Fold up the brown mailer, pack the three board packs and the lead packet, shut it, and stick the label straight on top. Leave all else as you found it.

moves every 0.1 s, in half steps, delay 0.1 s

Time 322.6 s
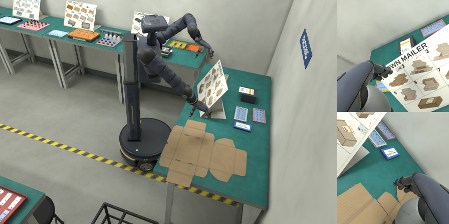C540 R564752544500600500600500506096t515488623i521606624m504606625r487607622l472604602e480652547 L577706660500600500400500494096t515512623i521394624m504394625r487393622l472396602e548665740

hold
R500494500 L500494500
R500480500e500482500 L500480500e500482500
R500462500e500464500 L498462500e500464500
R500452500e500454502 L498452500e500454500
R498454500e498456502 L498454502e498456500
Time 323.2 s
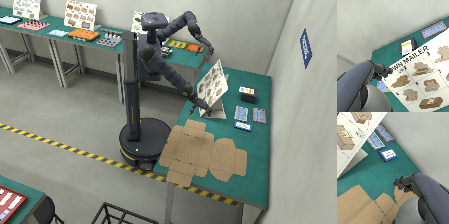C540 R564745544500600500600500506096t515488623i521606624m504606625r487607622l472604602e480646548 L577699660500600500400500494096t515512623i521394624m504394625r487393622l472396602e548659739

R500460500e500460500 L500460502e500460500
R500474500e504468496 L502474500e502468500
hold
hold
hold
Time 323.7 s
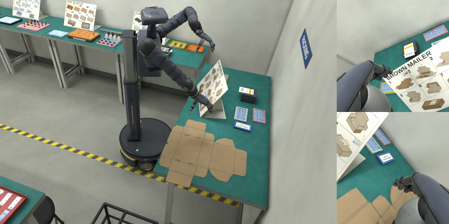C540 R564739544500600500600500506096t515488623i521606624m504606625r487607622l472604602e480639547 L577693660500600500400500494096t515512623i521394624m504394625r487393622l472396602e548652739

hold
R500498502
B500500499
B499500496
B498500490
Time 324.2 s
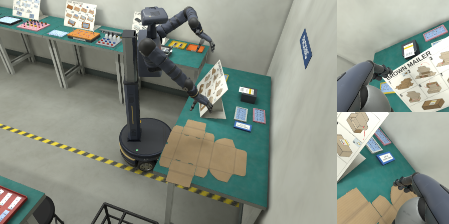C540 R563739544500600500600500505096t515488623i521606624m504606625r487607622l472604602e480639547 L577693660500600500400500494096t515512623i521394624m504394625r487393622l472396602e548652739

B498500483
B497500477
R498500498 B496500471
B495500465
L498500498 B494500460
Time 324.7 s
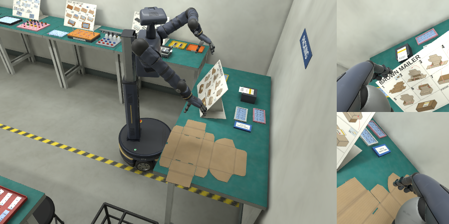C540 R552739537500600500600500498096t515488623i521606624m504606625r487607622l472604602e471639547 L575693651500600500400500502096t515512623i521394624m504394625r487393622l472396602e552652734

B493500455
R498498500 B493500450
B492500445
R498500500 B491501440
B491501436
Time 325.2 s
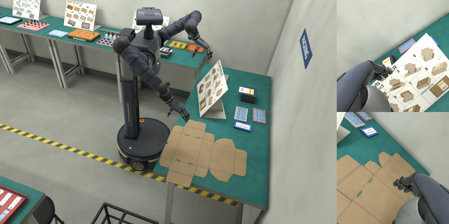C540 R519739522500600500597500477096t515488623i521606624m504606625r487607622l472604602e440639549 L566693628500600500403500523096t515512623i521394624m504394625r487393622l472396602e561652713

B490501432
R498500500 B490501429
B489501426
B489501423
B488501421
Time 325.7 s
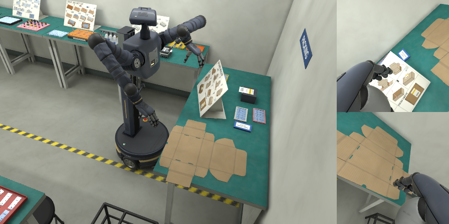C540 R478739513500600500589500454096t515488623i521606624m504606625r487607622l472604602e411639558 L549693606500600500411500546096t515512623i521394624m504394625r487393622l472396602e565652692

L498498500 B488501419
B488501417
B488501416
B488501415
B488501415
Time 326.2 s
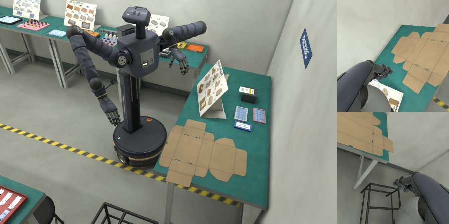C540 R419739519500600500568500426096t515488623i521606624m504606625r487607622l472604602e369639586 L517693581500600500432500574096t515512623i521394624m504394625r487393622l472396602e561652654

B487501415
B487501416
B488501417
B489501419
B489501421
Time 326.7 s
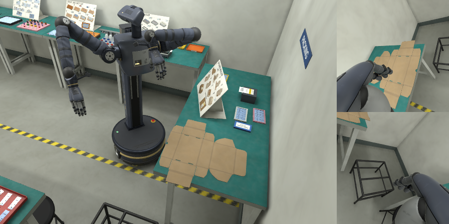C540 R370739542500600500541500409096t515488623i521606624m504606625r487607622l472604602e343639622 L483693570500600500459500591096t515512623i521394624m504394625r487393622l472396602e547652625

B489501423
B489501425
B489501428
L502500502 B490501432
B491501437
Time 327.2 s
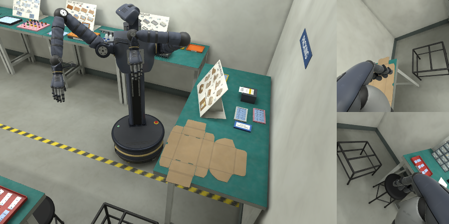C540 R334739574500600500514500401096t515488623i521606624m504606625r487607622l472604602e331639658 L451693570500600500486500599096t515512623i521394624m504394625r487393622l472396602e528652605

B491501441
B492501445
R502498500 B493501449
B494501455
B494501460
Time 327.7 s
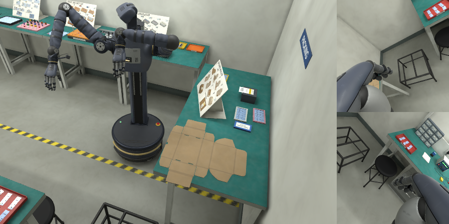C540 R315739603500600500494500400096t515488623i521606624m504606625r487607622l472604602e329639686 L428693575500600500506500600096t515512623i521394624m504394625r487393622l472396602e511652594

R502500498 B495501466
B496501471
L502500500 B497501477
L502500498 B498501483
R502500496 L504500498 B498501489
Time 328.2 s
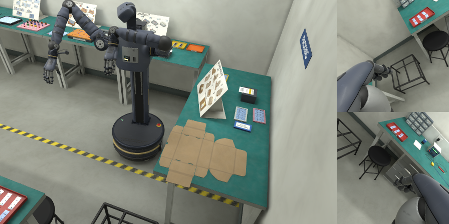C540 R308739618500600500484500401096t515488623i521606624m504606625r487607622l472604602e330639698 L418693580500600500516500599096t515512623i521394624m504394625r487393622l472396602e502652590

B499501494
B503501498
R500498500 B510501498
B518500494
B526500489
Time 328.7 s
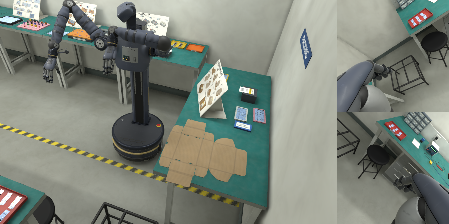C540 R307739616500600500483500402096t515488623i521606624m504606625r487607622l472604602e329639696 L417693577500600500517500599096t515512623i521394624m504394625r487393622l472396602e500652586

B534500486
B541500483
B548499481
B553499479
R498502498 B558498479
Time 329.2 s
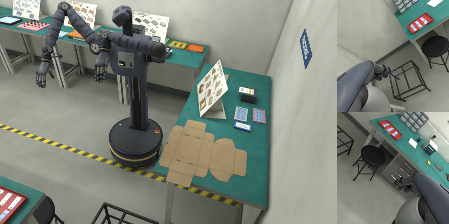C540 R301739602500600500479500402096t515488623i521606624m504606625r487607622l472604602e326639683 L409693558500600500521500598096t515512623i521394624m504394625r487393622l472396602e494652567

B563498478
B567498479
L498500498 B569498480
B570498479
B571498480
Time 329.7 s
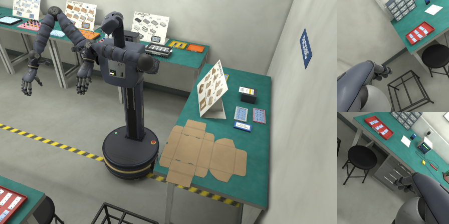C540 R287739577500600500472500404096t515488623i521606624m504606625r487607622l472604602e320639658 L392693525500600500528500596096t515512623i521394624m504394625r487393622l472396602e478652530

B570498480
B569498481
B567498482
B563498484
B559498486
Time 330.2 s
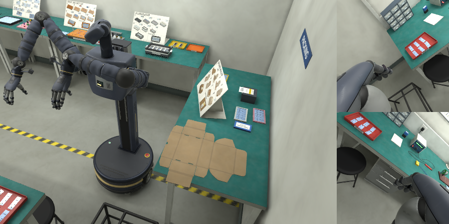C540 R270739550500600500464500407096t515488623i521606624m504606625r487607622l472604602e308639626 L370693490500600500536500593096t515512623i521394624m504394625r487393622l472396602e455652484

R502498502 B554498488
B548499489
B541499491
B534499492
B527499494
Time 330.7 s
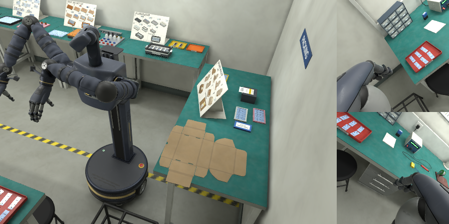C540 R259739534500600500459500409096t515488623i521606624m504606625r487607622l472604602e301639607 L356693469500600500540500591096t515512623i521394624m504394625r487393622l472396602e440652459

B519499497
B511499498
B504499500
B500499504
B499499510
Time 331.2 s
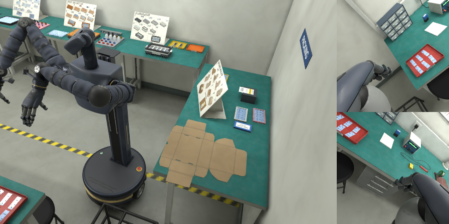C540 R257739529500600500459500409096t515488623i521606624m504606625r487607622l472604602e298639602 L354693465500600500540500591096t515512623i521394624m504394625r487393622l472396602e438652454

B500499517
B501499524
L502502496 B501499531
R502500498 B500499537
B500499543
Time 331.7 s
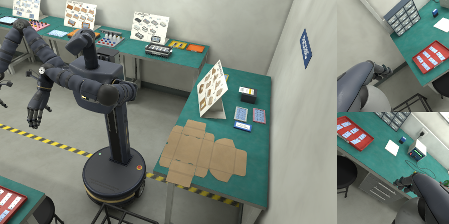C540 R261739514500600500469500405096t515488623i521606624m504606625r487607622l472604602e295639591 L364693460500600500531500595096t515512623i521394624m504394625r487393622l472396602e449652457

R502498500 B501499548
B502499553
B502499559
B501499564
L504500500 B501499568
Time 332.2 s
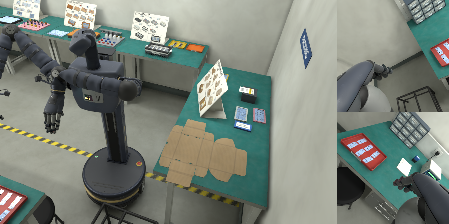C540 R274739484500600500489500401096t515488623i521606624m504606625r487607622l472604602e291639567 L386693453500600500511500599096t515512623i521394624m504394625r487393622l472396602e469652468

R504498500 L504498502 B502499571
B502499574
B502499578
B502499581
B503499583
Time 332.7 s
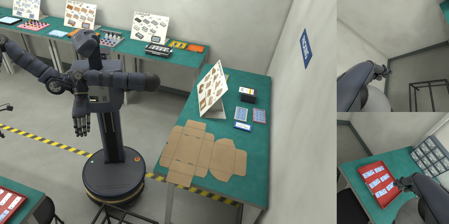C540 R301739450500600500518500402096t515488623i521606624m504606625r487607622l472604602e294639533 L418693451500600500482500598096t515512623i521394624m504394625r487393622l472396602e493652489

B503499584
B502499585
L502500500 B502499586
B503499585
B503499585
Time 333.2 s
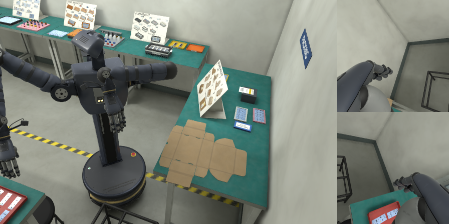C540 R337739424500600500545500411096t515488623i521606624m504606625r487607622l472604602e305639505 L449693458500600500455500589096t515512623i521394624m504394625r487393622l472396602e509653513

B502499584
B502499582
B503499580
B503498577
B503498574
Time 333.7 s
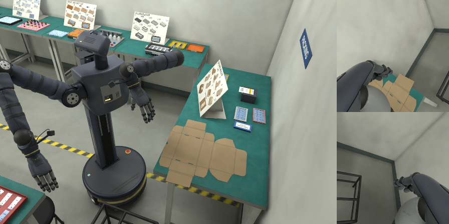C540 R387739408500600500572500431096t515488623i521606624m504606625r487607622l472604602e333639471 L481693477500600500428500569096t515512623i521394624m504394625r487393622l472396602e519653553

B503498570
L498500500 B503498567
B502498562
B502498557
R498500500 B503498551
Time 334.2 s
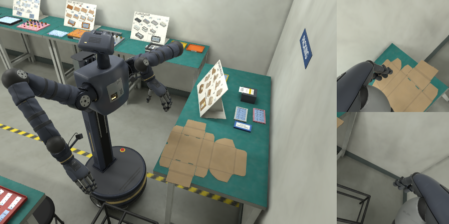C540 R425739408500600500587500450096t515488623i521606624m504606625r487607622l472604602e357639455 L499693497500600500413500550096t515512623i521394624m504394625r487393622l472396602e518653580

R496500500 B503498545
B502498540
B502498534
L498498500 B502498527
B501498521
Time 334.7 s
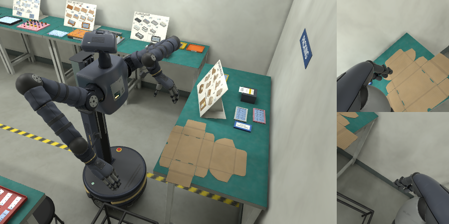C540 R446739411500600500593500463096t515488623i521606624m504606625r487607622l472604602e372639449 L507693511500600500407500537096t515512623i521394624m504394625r487393622l472396602e514653595

B501498515
R496500498 L498500498 B501498508
hold
R500500500
hold
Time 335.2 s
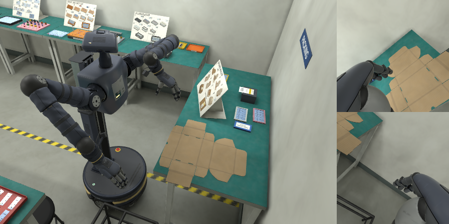C540 R451739412500600500594500466096t515488623i521606624m504606625r487607622l472604602e375639448 L509693513500600500406500534096t515512623i521394624m504394625r487393622l472396602e513652598

hold
B500500500
Lt500503499i500496498m500499499
Lt499510495i500489494m500492496r500496498l500498499
Lt499517491i500483490m500488493r500489494l499493495
Lt503519487i500479485m500481487r500481487l499487490
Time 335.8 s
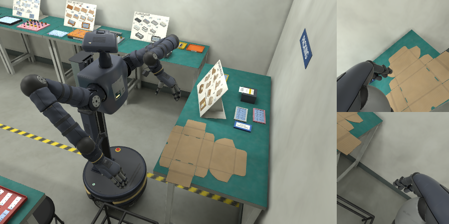C540 R451739412500600500594500466096t515488623i521606624m504606625r487607622l472604602e375639448 L509693513500600500406500534096t515516622i521392623m504391624r487392621l472395602e513652598

Lt500514488i500484487m500487489r500482486l499486488
Lt501508492i500491491m500491492l498486486
Lt499503496i500496495m500494495r500494495
Li500499498
Lm500498499l500498498
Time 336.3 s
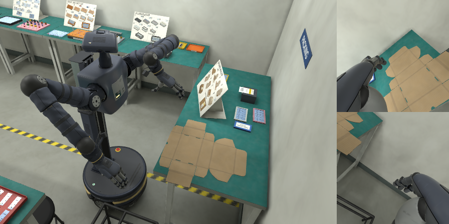C540 R451739412500600500594500466096t515488623i521606624m504606625r487607622l472604602e375639448 L509693513500600500406500534096t516536606i521370607m504371609r487370605l469376585e513652598

Rt500497499i500504498m500501499
Rt500490495i500512494m500508496r500504498l500502499
Rt500482490i500517490m500512493r500512493l499507495
Rt501481487i500521485m500519487r500515490l499513490
Rt503486488m500513490r500515489l499514488
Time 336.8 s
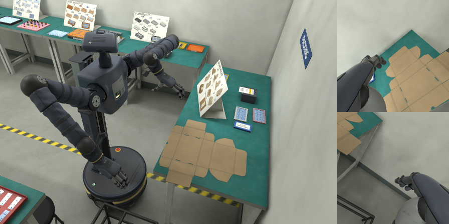C540 R451739412500600500594500466096t515471614i521621616m504619617r487618615l471611598e375639448 L509693513500600500406500534096t515536606i521370607m504369608r487369605l470376584e513652598

Ri500510491m500511491l498514486
Rt500497496i500504495r500509493
Rt497499499i500501498l499505494
Rr500503497l500502498
Rt499500500 L500500498
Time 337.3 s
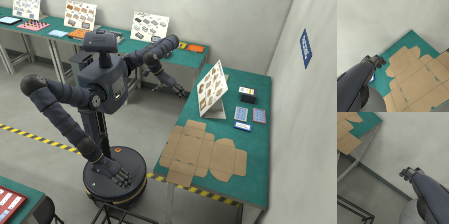C540 R451739412500600500594500466096t515463606i521630607m504630608r487631605l469625583e375639448 L509693513500600500406500534096t515536606i521370607m504369608r487369605l470376584e513652598

L502500494498504502500
L506502486494508502500e512520500
L512502478490510502500e518530498
L516504470486512504500e520538498
L520504466484516506500e524548500
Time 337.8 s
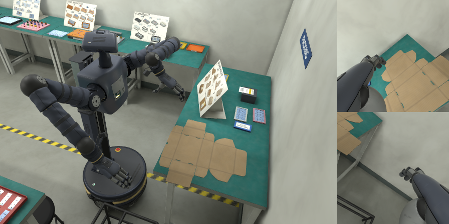C540 R451739412500600500594500466096t515464606i521630607m504630608r487631604l469625583e375639448 L511693508498600493409501541096t515536606i521370607m504370608r487369605l470376584e517658597

L526504462482518504500e528562500
L534504458478518502500e528568500
L542506458474518502500e526576502
L552508463472516500500e524584506
L564512467470514498500e522598510
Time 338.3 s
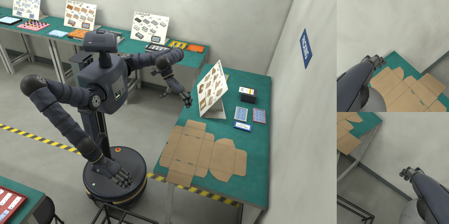C540 R451739412500600500594500466096t515464606i521630607m504630608r487631604l469625583e375639448 L521695497493596474417509555096t515536606i521370607m504370608r487369605l470376584e524677597

L576516475470510496500e516602508
Re500502500 L588524485472506492500e510606512
L598534495474502488500e502612514
L606544507476496486500e494614518
L610560521480492484500e486612524
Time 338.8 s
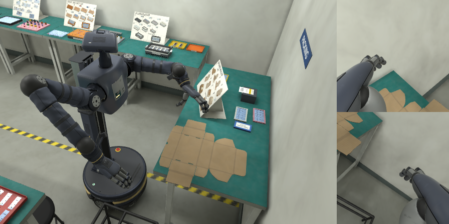C540 R451739412500600500594500466096t515464606i521630607m504630608r487631604l469625583e375639448 L543700492498588453421527555096t515536606i521370607m504370608r487369605l470376584e526700600

L612572535486488482500e478610526
L612584549492486480500e472602528
L605596561496484480500e466598530
L595604571502482480500e460592532
L585608579508482480500e456584532
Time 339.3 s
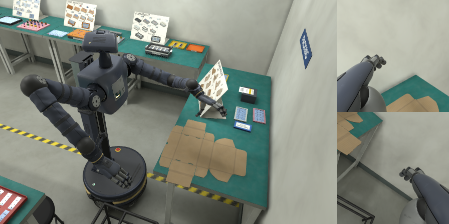C540 R451739412500600500594500466096t515464606i521630607m504630608r487631604l469625583e375639448 L576725507521583448422546542096t515536606i521370607m504370608r487369605l470376584e517733609

L571608583512482480500e454574530
L559606585514484482500e454566530
L547600582516486484500e456556528
L535592578518488486500e458546524
L525580570518490488500e462538520
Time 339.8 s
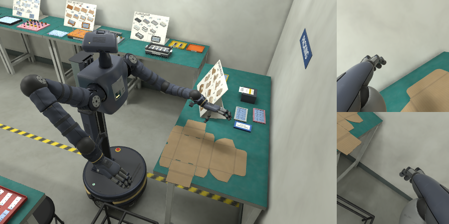C540 R451739412500600500594500466096t515464606i521630607m504630608r487631604l469625583e375639448 L592753530540584464425553539096t515536606i521370607m504370608r487369605l470376584e505750616

L517566558516492492500e468530516
L512552546512494494500e476524514
L508536534508494494500e482516510
L504520520e490508506
L500506506502500500500e496502502
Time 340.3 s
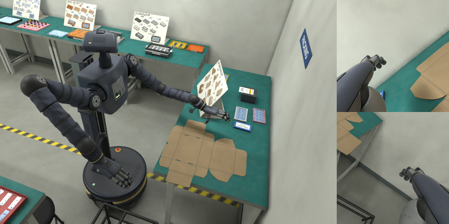C540 R451739412500600500594500466096t515464606i521630607m504630608r487631604l469625583e375639448 L595766542547585474425553540096t515536606i521370607m504370608r487369605l470376584e499755620

L500500500502500500500
hold
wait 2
R502500500
R508500498500498498500
R514502494498496494500
